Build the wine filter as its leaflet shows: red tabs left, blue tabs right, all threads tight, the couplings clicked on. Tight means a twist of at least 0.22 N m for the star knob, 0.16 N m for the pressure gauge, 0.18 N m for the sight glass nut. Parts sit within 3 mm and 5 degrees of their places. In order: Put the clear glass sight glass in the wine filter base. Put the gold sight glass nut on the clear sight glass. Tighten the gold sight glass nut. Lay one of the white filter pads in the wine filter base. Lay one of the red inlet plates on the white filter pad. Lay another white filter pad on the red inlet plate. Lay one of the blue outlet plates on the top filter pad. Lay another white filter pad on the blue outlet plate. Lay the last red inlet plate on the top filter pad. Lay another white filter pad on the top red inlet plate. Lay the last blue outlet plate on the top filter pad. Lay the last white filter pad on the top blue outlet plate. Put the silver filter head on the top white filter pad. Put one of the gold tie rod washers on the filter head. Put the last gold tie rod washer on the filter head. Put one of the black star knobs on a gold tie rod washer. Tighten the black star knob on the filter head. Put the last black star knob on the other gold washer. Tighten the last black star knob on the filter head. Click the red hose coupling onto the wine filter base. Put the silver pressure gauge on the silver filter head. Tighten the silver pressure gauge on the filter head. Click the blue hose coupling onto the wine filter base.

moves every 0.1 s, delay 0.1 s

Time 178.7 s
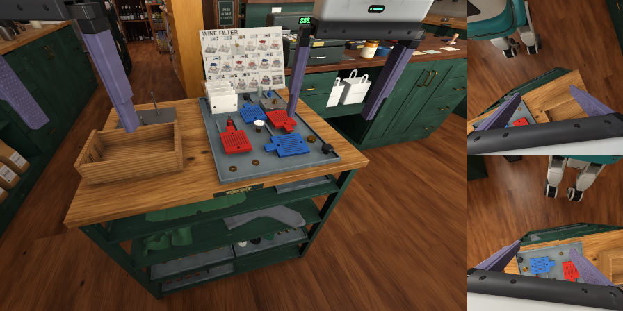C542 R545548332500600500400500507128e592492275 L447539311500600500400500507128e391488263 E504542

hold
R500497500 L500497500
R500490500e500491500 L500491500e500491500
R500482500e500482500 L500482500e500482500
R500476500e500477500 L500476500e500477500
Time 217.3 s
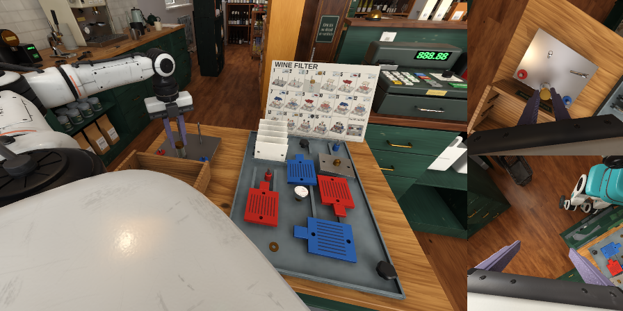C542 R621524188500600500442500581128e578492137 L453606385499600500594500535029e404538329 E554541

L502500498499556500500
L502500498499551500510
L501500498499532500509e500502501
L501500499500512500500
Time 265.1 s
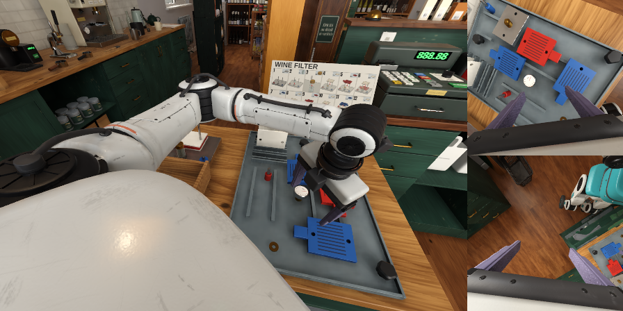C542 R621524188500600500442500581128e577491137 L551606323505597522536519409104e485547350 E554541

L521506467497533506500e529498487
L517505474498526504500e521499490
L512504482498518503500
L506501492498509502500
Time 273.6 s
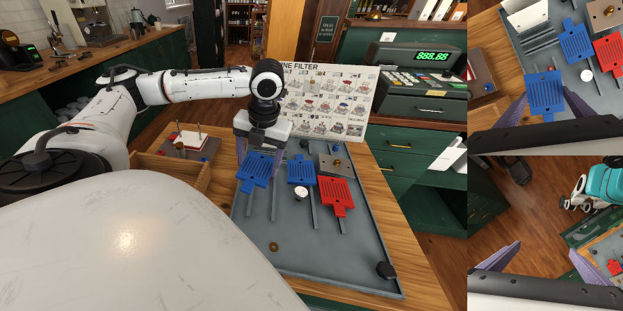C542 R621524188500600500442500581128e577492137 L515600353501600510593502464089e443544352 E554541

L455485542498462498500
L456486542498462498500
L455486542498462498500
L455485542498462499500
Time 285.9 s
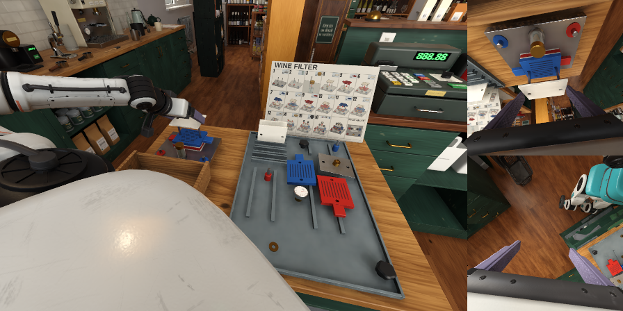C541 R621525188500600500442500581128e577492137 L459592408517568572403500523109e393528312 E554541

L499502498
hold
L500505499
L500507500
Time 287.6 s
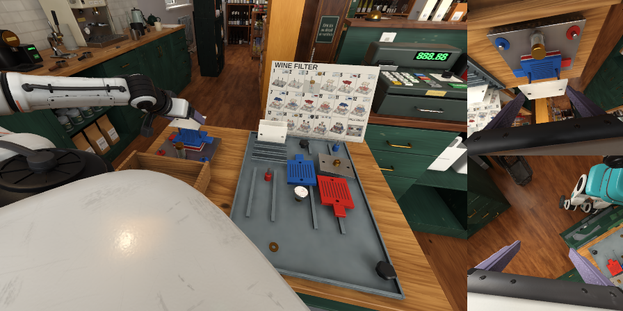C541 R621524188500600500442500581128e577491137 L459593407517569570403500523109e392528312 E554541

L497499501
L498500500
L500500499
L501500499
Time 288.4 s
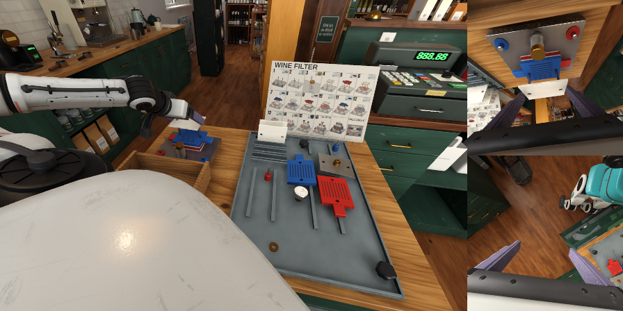C541 R621524188500600500442500581128e577492137 L459594407517569570403500523109e392528311 E554541

hold
hold
L500513501
L500526501
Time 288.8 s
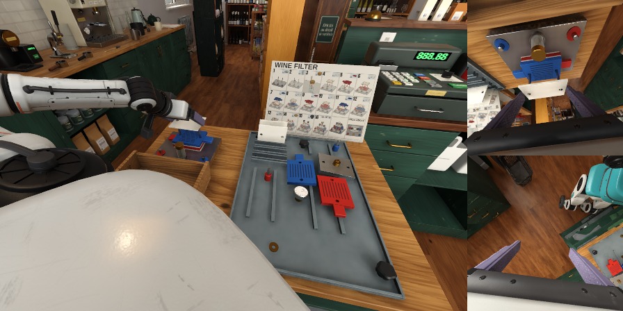C541 R621524188500600500442500581128e577492137 L459594407517569570403500523109e392528312 E554541

L500529501
L500525501
L500519501
L501513500499501500517
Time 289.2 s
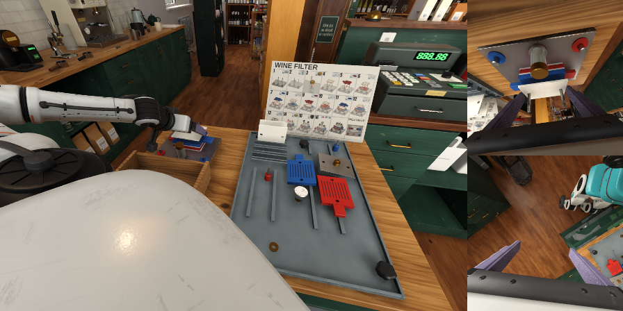C541 R621524188500600500442500581128e577492137 L458606407517568571403500523109e394531314 E554541

L501507500
L500502501500500500500
hold
hold
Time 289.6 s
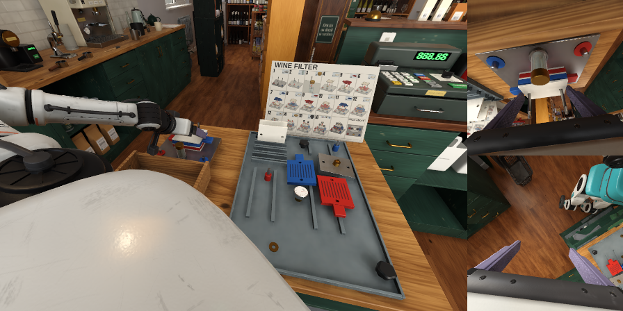C541 R621524188500600500442500581128e577492137 L459608407517569571403500524119e394531315 E554541

hold
hold
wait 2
L500483500
L501465499e496492490
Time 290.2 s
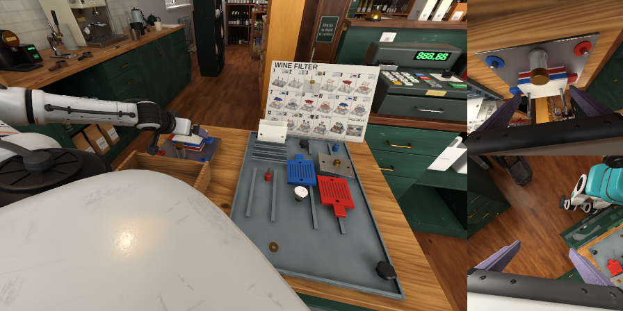C542 R621524188500600500442500581128e577491137 L459608407517569570403500524126e394531315 E554541

L506456496499500501500e496492491
L514458493497500501478
L529472486494500501500
L543488479492500501500
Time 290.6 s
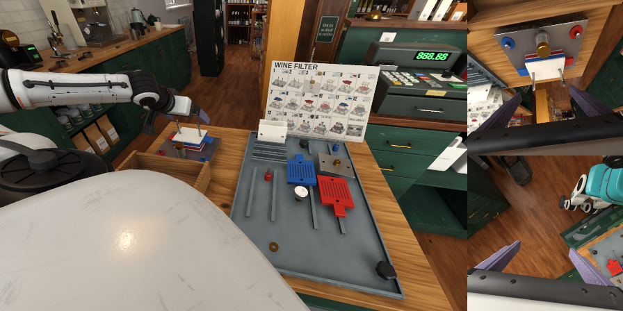C541 R621524188500600500442500581128e577491137 L463590405517571568403500523126e393528313 E554541

L551500475491500502500
L553508474490500502500
L553511473490499502500
L553512472490499502500
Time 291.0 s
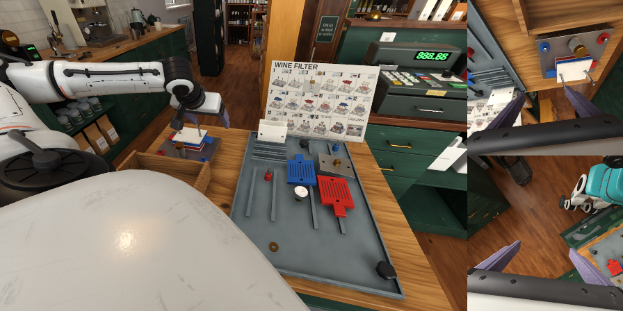C541 R621524188500600500442500581128e577491137 L485590393514580558403501523104e402531327 E554541

L553512472490500502500
L553512473489500502500
L553511473489500502500
L554511472490500502500e556515525
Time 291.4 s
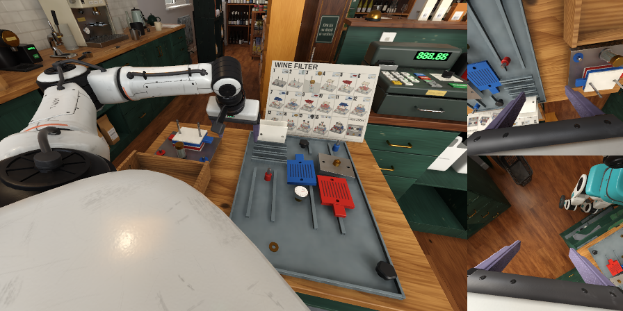C541 R621524188500600500442500581128e577491137 L508595381511589544402501522104e423539344 E554541

L553511472490499502500e557512519
L553510472490499502500e558511514
L553511472490500502500e557509509
L553510472490500501500e559510503
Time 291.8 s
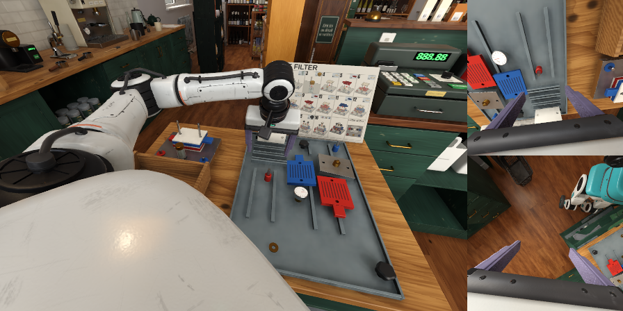C541 R621525188500600500442500581128e577491137 L531600369507595530402501521104e448546353 E554541

L553510472490500501500e558510498
L553511472490500501500e556506494
L553511472490500502500
L553510473491500502500
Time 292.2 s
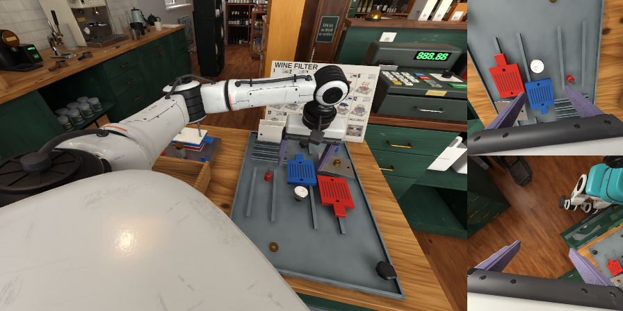C542 R621524188500600500442500581128e577492137 L554605357504599515402501520104e474549352 E554541

L548510474492500501500
L542508477492499500500
L533506483494500500500
L524504489496500500500
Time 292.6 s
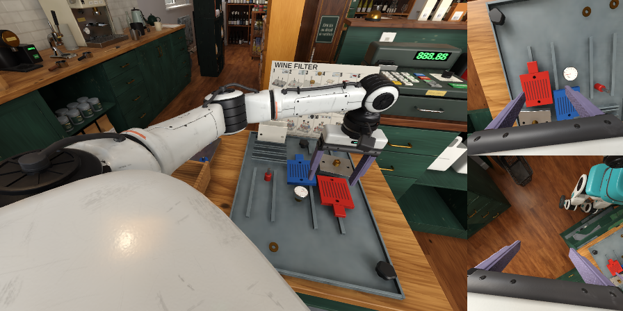C541 R621524188500600500442500581128e577491137 L574609346501600502402500519104e497551344 E554541

L513502495
hold
hold
hold
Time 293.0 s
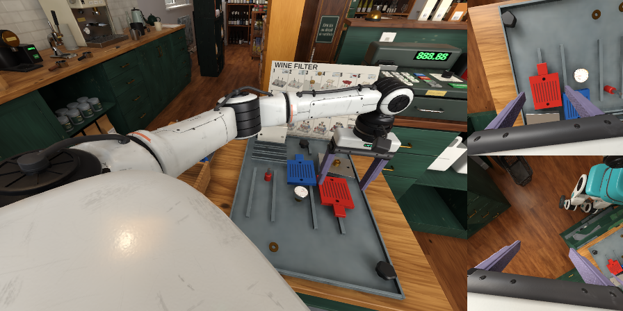C541 R621524188500600500442500581128e577491137 L578609343500600499402501519104e504551340 E554541

L500500500
hold
hold
L500511500
L500522500
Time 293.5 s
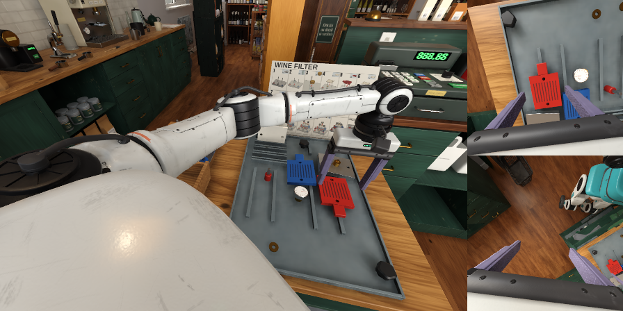C541 R621524188500600500442500581128e577492137 L578610344501600500402501519104e503551340 E554541

L500525500
L500521500
L500515500
L500510500500500500460
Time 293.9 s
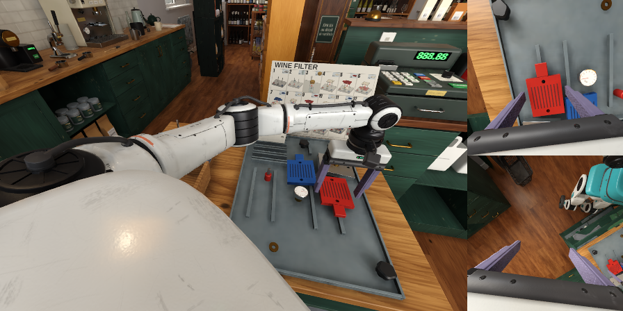C542 R621524188500600500442500581128e577492137 L578620344501600500402501519104e503555340 E554541

L500505500500500500460
L500502500500500500460
hold
L500500500500500500460
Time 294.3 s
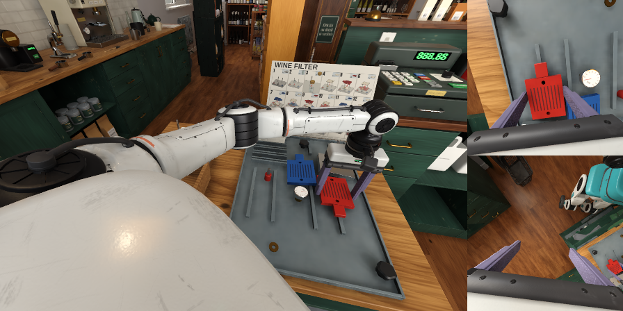C541 R621524188500600500442500581128e577492137 L578622344501600500402501519090e503557339 E554541

L500500500500500500490
L500500500500500500490
L500500500500500500490
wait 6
L498483501e499489504
L493466503500502500500
L479463511500508500500
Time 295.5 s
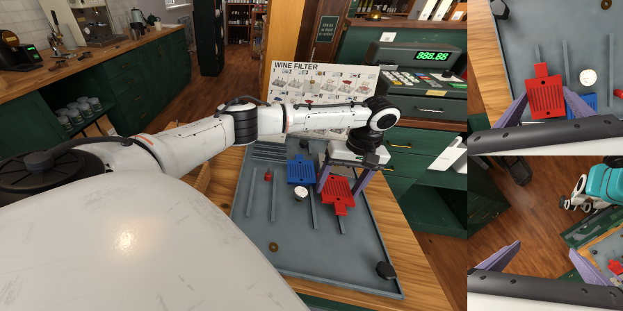C542 R621524188500600500442500581128e577492137 L578617344501600500402501520089e503555340 E554541

L464472518500514501500
L454480524499517501500
L450484526499519501500
L447487527500520500500
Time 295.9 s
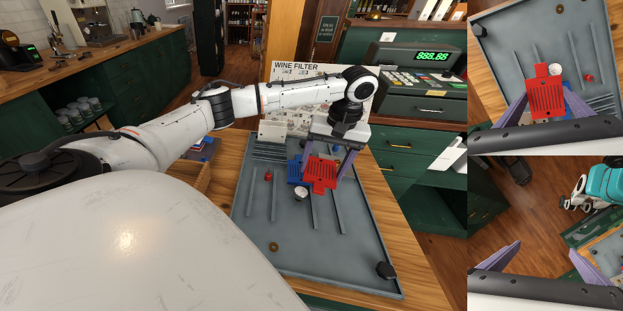C542 R621524188500600500442500581128e577492137 L562605352501600500408501540089e490550348 E554541

L446488527500520500500e450492513
L447489527500519501500e453489509
L448488528500519501500
L447488528500520501500
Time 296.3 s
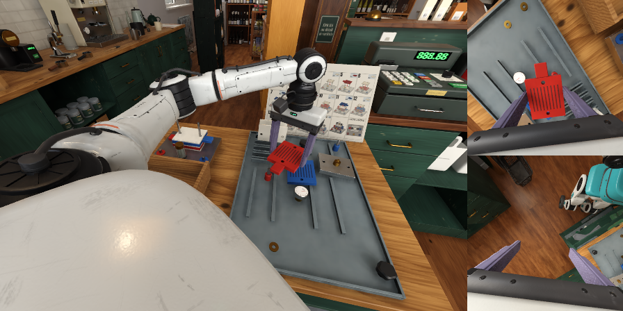C542 R621524188500600500442500581128e577491137 L539600364501600500424501565089e468547353 E554541

L447488527500520501500
L447488527500520501500
L447488527500520501500
L447489527500520500500
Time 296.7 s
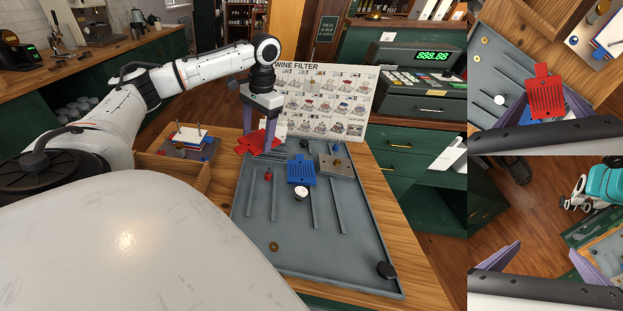C542 R621524188500600500442500581128e577491137 L516595376500600499447501585089e448544353 E554541

L448488527500520500500
L448488527501520501500
L448488527501519501500
L447488527500519500500
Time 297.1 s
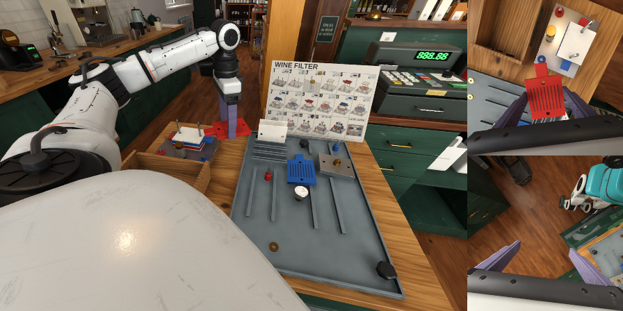C542 R621524188500600500442500581128e577491137 L493590388500600500475500597089e433540349 E554541

L447488527500520500500
L448489527501520501500
L449490527501520501500
L454497524501518501500
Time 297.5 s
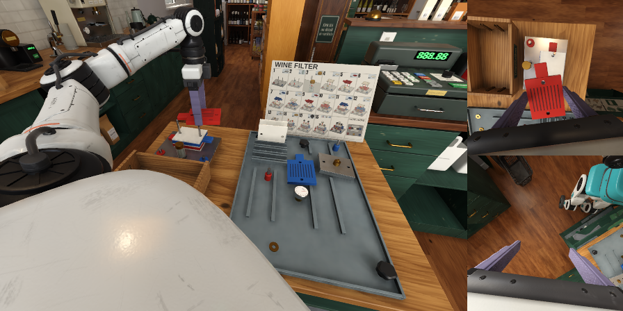C542 R621524188500600500442500581128e577491137 L470585400500600499504501600089e424538345 E554541

L461505520501515501500
L475513513501509501500
L489517507501504500500
L497512502
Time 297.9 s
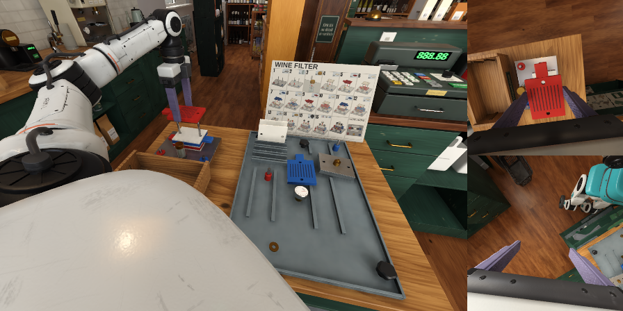C542 R621524188500600500442500581128e577491137 L456588407500600500523500597089e421537343 E554541

hold
L501500500500500500500
hold
hold
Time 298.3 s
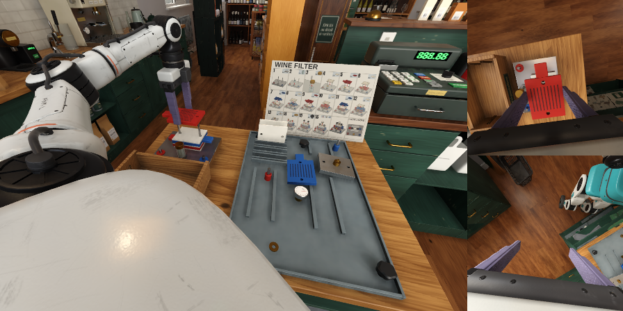C541 R621524188500600500442500581128e577491137 L456590407500600500523500597089e420538343 E554541

hold
L500499499
hold
hold
hold
